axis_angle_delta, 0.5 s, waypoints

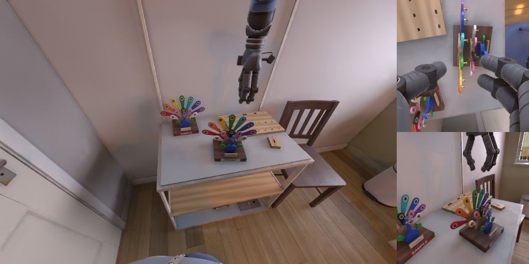R 700 -103 1075, -5 -1 -100, -99 -12 5, 45, tips 0 -35 177, 15 33 178, -15 33 178. Base. Camera 139 9 1335, 74 12 -66, 15 -99 0

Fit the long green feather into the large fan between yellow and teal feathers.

done
